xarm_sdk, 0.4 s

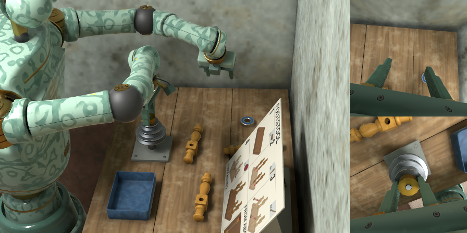R 400 103 893, -1 0 -100, -23 -97 1, 36. L 616 282 939, 9 49 -87, 98 -19 -1, 66. Base. Camera 659 -1313 1992, -10 79 -61, 100 9 -5
right.set_servo_cartesian([400.5, 102.7, 893.2, 179.7, 0.6, -13.3])
right.set_gripper_position(281)
left.set_servo_cartesian([616.0, 282.5, 938.7, -179.4, -29.9, 79.0])
left.set_gripper_position(511)
base.move(0.0, 0.0, 0.0)

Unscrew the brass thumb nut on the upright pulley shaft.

right.set_servo_cartesian([401.7, 103.5, 892.9, 180.3, 0.1, 38.4])
right.set_gripper_position(187)
left.set_servo_cartesian([616.4, 282.7, 938.4, -179.4, -29.9, 78.9])
